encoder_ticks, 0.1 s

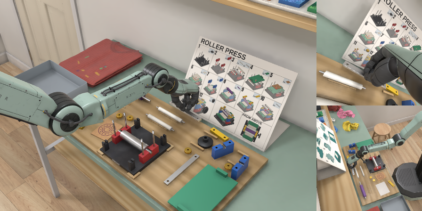R joints -9 34 56 -3 -48 5, 814 124 81, 9 1 -100, 99 9 9, 0, tips 20 49 147, 29 63 148, 8 69 150, -13 51 71. Torso joints 734. Base. Camera 174 -765 965, 40 67 -62, 84 -54 -4
1948,2437,2688,2012,1499,2106,0,20,49,147,29,63,148,8,69,150,-13,51,71,734,0,0,2048

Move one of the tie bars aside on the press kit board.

1932,2421,2716,1907,1467,2257,0,22,60,143,29,61,147,8,60,146,-13,51,70,734,0,0,2048
